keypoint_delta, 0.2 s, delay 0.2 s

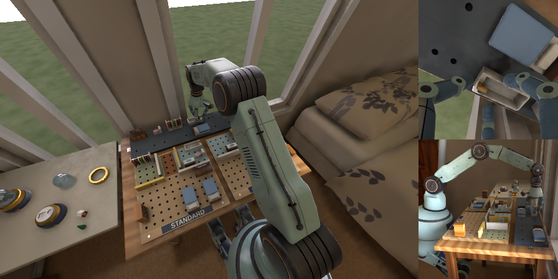R -62 562 597, 0 100 0, -92 0 -38, 48, tips 0 -31 146, 27 16 146, -28 16 146. Base. Camera 602, 0 80 60, 100 0 0

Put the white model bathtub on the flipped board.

R500519500490500497510500504t500506500i495497500m505497500
